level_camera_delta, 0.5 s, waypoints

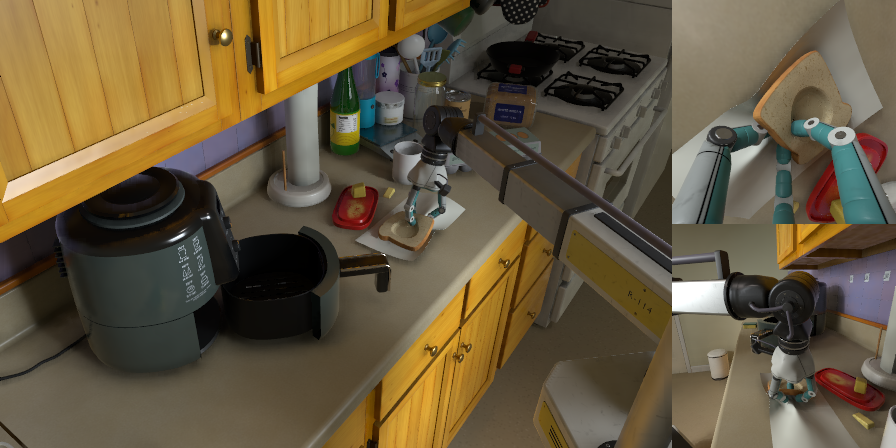R 196 854 1221, -19 96 -19, -96 -14 26, 21, tips 0 -18 145, 15 9 145, -17 10 145. Camera 881, 0 58 81, 100 0 0

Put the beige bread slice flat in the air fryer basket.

R499500499500500500508t500496501i505502501m497502502
